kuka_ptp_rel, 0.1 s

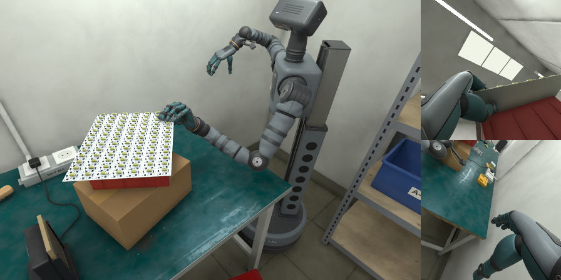R joints 98 88 -70 137 -86 68 -164, 357 -206 234, 17 -2 -99, 80 58 13, 96, tips 15 -12 123, 21 105 124, 4 106 125, -13 107 122, -28 104 102. L joints 22 27 -25 98 -98 -71 75, 515 337 277, 51 85 14, -4 18 -98, 0, tips 15 -39 123, 19 -53 126, 5 -52 125, -13 -52 122, -28 -48 109. Torso joints 624. Camera 286 1009 714, 8 -79 -60, -99 -11 1

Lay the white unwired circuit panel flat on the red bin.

L: PTP_REL {A1 0.04, A2 0.00, A3 -0.03, A4 -0.05, A5 0.02, A6 -0.01, A7 0.01}
L: SET_index({index_x -1.0, index_y -1.5, index_z 0.1})
L: SET_middle({middle_x 0.1, middle_y -1.5, middle_z 0.2})
L: SET_ring({ring_x -0.5, ring_y -1.4, ring_z 0.1})
L: SET_little({little_x -0.3, little_y -1.2, little_z 0.2})
